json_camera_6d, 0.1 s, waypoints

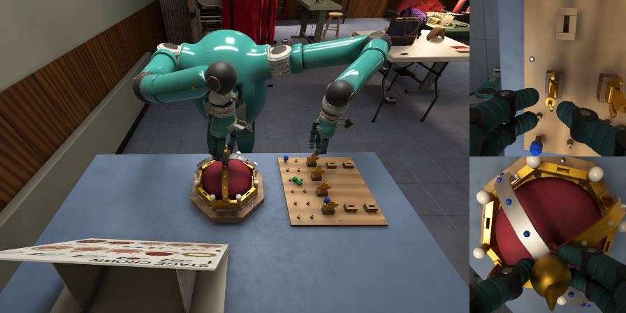R -25 -8 639, 3 72 69, -52 60 -61, 20, tips 0 -19 145, 12 16 146, -12 21 146. L 300 -29 774, 2 64 77, -1 77 -64, 15, tips 0 16 145, 12 -16 146, -12 -16 146. Base. Camera 1421, -2 -72 -70
{"right": {"position": [-0.025, -0.008, 0.639], "rotation": [0.855, 0.341, -0.389, -0.517, 0.600, -0.610], "gripper": 0.020, "thumb": [0.000, -0.019, 0.145], "index": [0.012, 0.016, 0.146], "middle": [-0.012, 0.021, 0.146]}, "left": {"position": [0.300, -0.029, 0.774], "rotation": [1.000, -0.007, -0.025, -0.011, 0.772, -0.635], "gripper": 0.015, "thumb": [0.000, 0.016, 0.145], "index": [0.012, -0.016, 0.146], "middle": [-0.012, -0.016, 0.146]}, "base": [0.000, 0.000, 0.000]}

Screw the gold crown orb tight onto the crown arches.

{"right": {"position": [-0.025, -0.008, 0.639], "rotation": [0.854, 0.343, -0.391, -0.519, 0.601, -0.607], "gripper": 0.005, "thumb": [0.000, -0.016, 0.144], "index": [0.012, 0.015, 0.146], "middle": [-0.012, 0.017, 0.145]}, "left": {"position": [0.300, -0.022, 0.781], "rotation": [1.000, -0.007, -0.026, -0.011, 0.773, -0.635], "gripper": 0.016, "thumb": [0.000, 0.017, 0.146], "index": [0.012, -0.016, 0.147], "middle": [-0.012, -0.017, 0.146]}, "base": [0.000, -0.001, 0.000]}
